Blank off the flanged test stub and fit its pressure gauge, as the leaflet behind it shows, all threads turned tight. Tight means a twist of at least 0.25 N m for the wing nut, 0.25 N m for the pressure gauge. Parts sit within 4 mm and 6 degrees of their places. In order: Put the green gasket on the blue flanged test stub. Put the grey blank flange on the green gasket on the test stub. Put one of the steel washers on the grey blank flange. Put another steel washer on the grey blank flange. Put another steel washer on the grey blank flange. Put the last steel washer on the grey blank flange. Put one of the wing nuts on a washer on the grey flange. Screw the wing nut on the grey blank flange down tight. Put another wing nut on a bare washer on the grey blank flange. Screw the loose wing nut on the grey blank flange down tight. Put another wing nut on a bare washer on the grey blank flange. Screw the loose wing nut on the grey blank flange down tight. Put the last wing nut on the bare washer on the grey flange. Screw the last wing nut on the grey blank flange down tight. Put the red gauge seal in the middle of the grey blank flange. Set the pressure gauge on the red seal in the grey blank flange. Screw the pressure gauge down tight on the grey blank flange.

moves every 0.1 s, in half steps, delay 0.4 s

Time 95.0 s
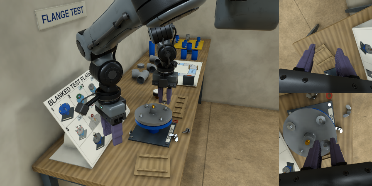C527 R522617458500600500595500467023e515519525 L475607387500600500442500581047e506501332

hold
hold
hold
hold
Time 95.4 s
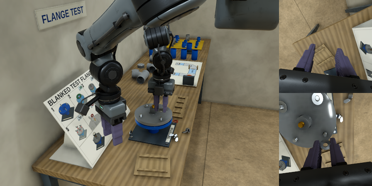C527 R517620446500600500595500467023e516521513 L475607387500600500442500581047e506501332

R501506504
R502516506
R503526508
R503532508
R501532504
R501526502
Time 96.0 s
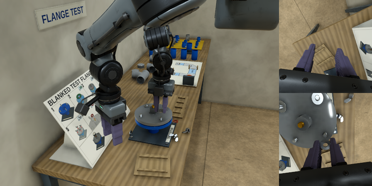C527 R517621447499600499595500468023e516521514 L475607387500600500442500581047e506501332

R500522500
R500518500e506518504
R500514500e508524506
R500510500e507520508
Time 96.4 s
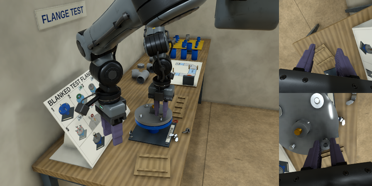C527 R518628448500600500595500467023e517525514 L475607387500600500442500581047e506501332

hold
R500502500
hold
hold
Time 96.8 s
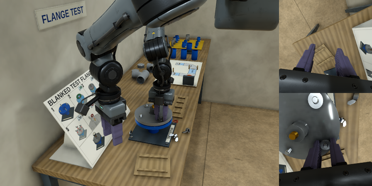C527 R518632448500600499595500467023e518529514 L475607387500600500442500581047e506501332

R500502500498500501512
hold
hold
hold
hold
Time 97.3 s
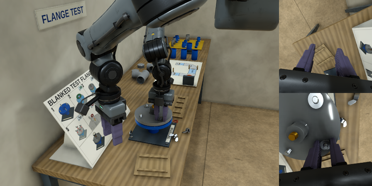C527 R518632448500600499595500468023e519530514 L475607387500600500442500581047e506501332

hold
R498498501 L500504506502508499471
R499490503 L501510516506520500500
R499470511500498500500 L503520533512538498500
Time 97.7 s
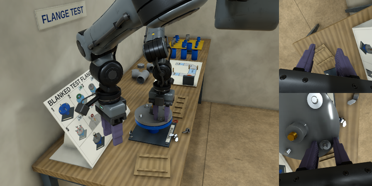C527 R518632448500600499595500468035e519530515 L475607387500600500442500581047e506501332

R503448522500496500500 L506530553520560497500
R507436546502492499500 L504538568526576502500
R513434574502488499500e488438570 L506542574529582505500
R517444598500484500500e493422589 L510544577532586508500
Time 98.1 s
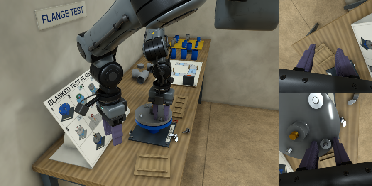C527 R518630448499600499595500468035e518530515 L476609389501600503451498587047e506501332

R520458614500482500500e507436601 L508544578534586512500
R523470621501482497500e524456612 L508544578536584517500
R523476623501484497500e537462619 L510544577537584521500e479540531
R521482624500484500500e552472620 L509544575539582527500e484550529
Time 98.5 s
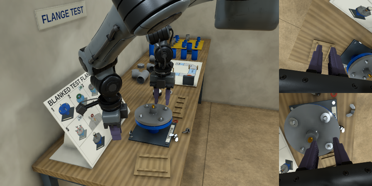C527 R520617461499600499597501475035e516521526 L477617404506598520506479598018e501504336

R522488626500482500500e568480623 L509546575540578531500e482548534
R522490626502482499500 L507544576541576534500
R522490626502484499500 L507542576542574536500
R522494626500484500500 L508542573542570541500
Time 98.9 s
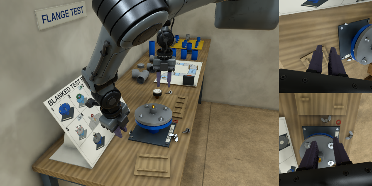C527 R524610487500600499599500488035e521509550 L479627421513591540565462565018e494510344

R522496626500484500500e615474594 L509540569540564541500e489552548
R525496627502482499500e623480580 L507534557535552534500e498550539
R521498624500482500500e637500571 L503522539526536525500e498534530
R522500626500482500500e643508554 L503512520514520516500
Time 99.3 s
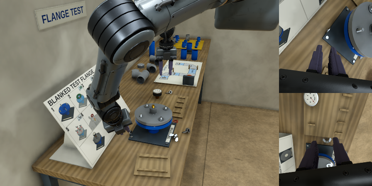C527 R529608515500600499600500501035e538504576 L480637438519580558596472506018e490521353

R523500628502482499500e634506540 L501506508
R521500624502484499500e617498525
R521502616502484499500
R516502596501486502500 L499500498500500500500
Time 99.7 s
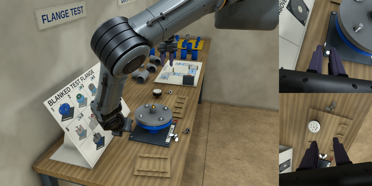C527 R534607542500600499599500514035e566501595 L482643449523570567595498469018e488530362

R513502568500490500500
R507500540
R501500516
R499500503
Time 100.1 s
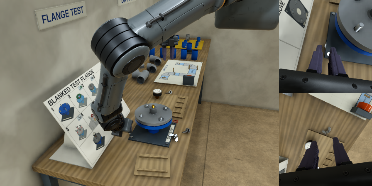C527 R538607566500600500597500524035e592501601 L482644450523570568595500468018e488531364

hold
hold
L502506506
L505514513
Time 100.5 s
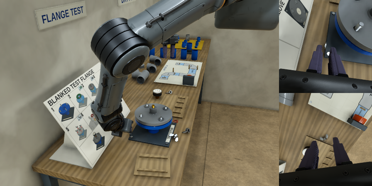C527 R540607576500600499596500529035e599501601 L482644449523570568595500468018e488531364

L510524524
L510530530
L510530528
L508524523
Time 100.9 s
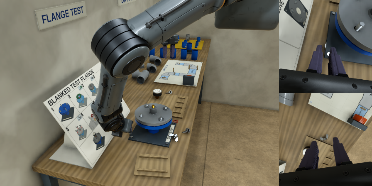C527 R540607576500600500596500529035e599501601 L482644450523570568595500468018e488532364

L505516515
L503508508
hold
hold
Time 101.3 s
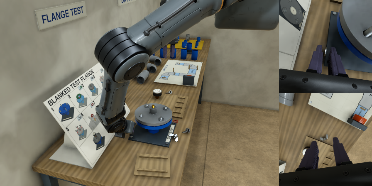C527 R540607576500600500596500529035e599501601 L484651456523570568595500468018e488537370

L500500500500500500482
hold
hold
hold
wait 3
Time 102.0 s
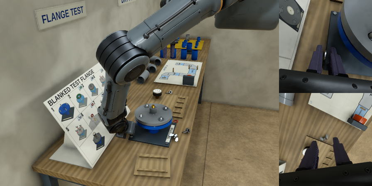C527 R540607576500600500596500529035e599501601 L485652458523570568595500468018e488539372

L497494499
L497488497
L494484494
L494484494
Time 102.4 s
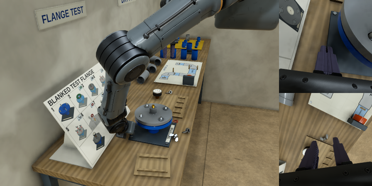C527 R540607576500600500596500529035e599501601 L485652458523570568595500468003e488539372

L496490495
hold
hold
hold
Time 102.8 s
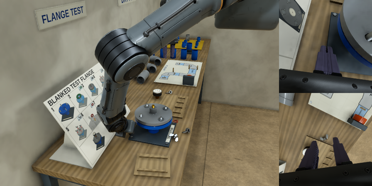C527 R540607576500600500596500529035e599501601 L484651457523570568595500468003e488537371

L500498494504500507500
L499496484508500516500
L499496466512500528500
L498496456516500539500
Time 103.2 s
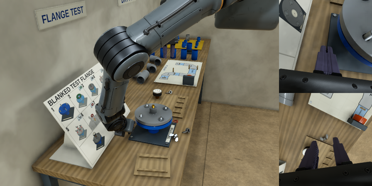C527 R540607576500600500596500529035e599501601 L484649456523570568595500468003e487536370

L496498451518500547500
L496502451517500549500
L498510456515498543500
L498516463510498537500
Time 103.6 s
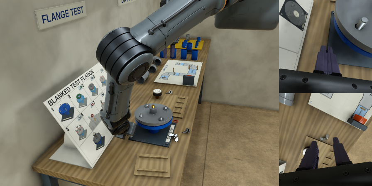C527 R540607576500600500596500529035e599501601 L483648451512568572593517468003e490536364

L498518475506498523500
L500516487504498511500
L499512496502500506500
L500508500
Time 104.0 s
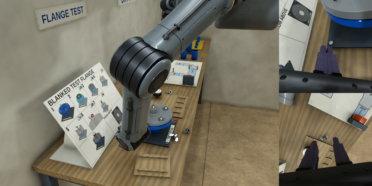C527 R540607576500600500596500529035e599501601 L483649442493560579583547472003e498538354

L498504501
hold
hold
L501500502500500500512
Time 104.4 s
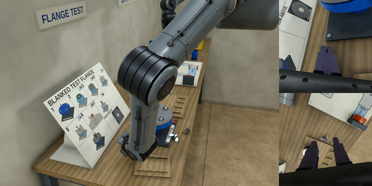C527 R540607576500600500596500529035e599501601 L483652439485556581577558474003e501543354

hold
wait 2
L501500497
L501498496
L501494491
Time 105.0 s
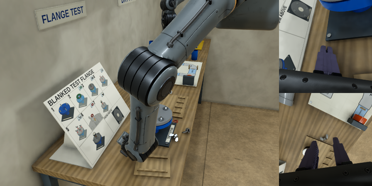C527 R540607576500600500596500529035e599501601 L482653439485556581577558474003e501543354

L502488487
L504482480499500498521
L504476475497498497500
L504470475492496496500
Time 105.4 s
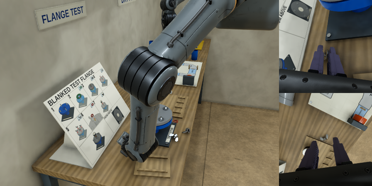C527 R540607576500600500596500529035e599501601 L483653439485556581577558474015e501543354

L503474484481492488500
L499482496468488479500
L496494508455482473500
L498504511447474468500e452468538
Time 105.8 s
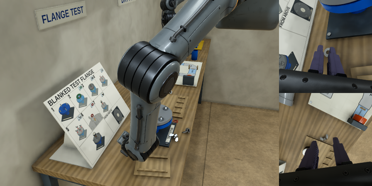C527 R540607576500600500596500529035e599501601 L483649434485557580578557474017e501539349

L498508513441470470500
L496506512440470472500
L496504512441470476500
L495504510445470483500
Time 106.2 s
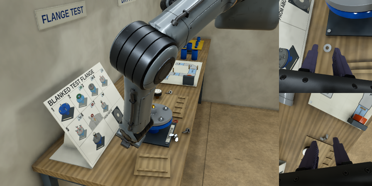C527 R540607576500600500596500529035e599501601 L483645433486572568585543471036e498529347

L497502510456476490500
L500502506470484493500
L501502502486492496500
L500500500495498498500
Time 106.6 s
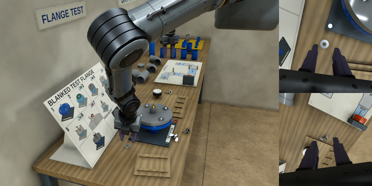C527 R540607576500600500596500529035e599501601 L483646435496597523598509482036e485526364

L500500500
hold
hold
hold
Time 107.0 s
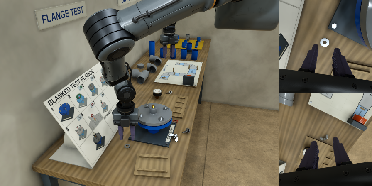C527 R540607576500600500596500529035e599501601 L482646437499600501600501493036e481528379

L502502499
hold
hold
hold
L499514503
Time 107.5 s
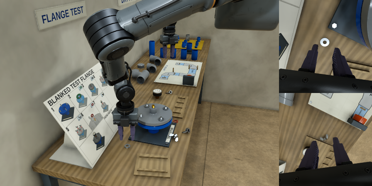C527 R540607576500600500596500529035e599501601 L482646437500600500600500493036e480528380

L498530505
L498542505
L497546503
L498538501
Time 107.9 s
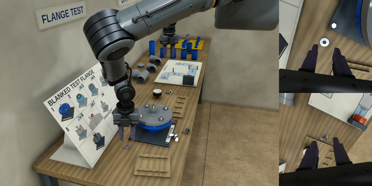C527 R540607576500600500596500529035e599501601 L482647437500600500600500493036e480529380

L498522501
L498510501
hold
L500502500500500500465
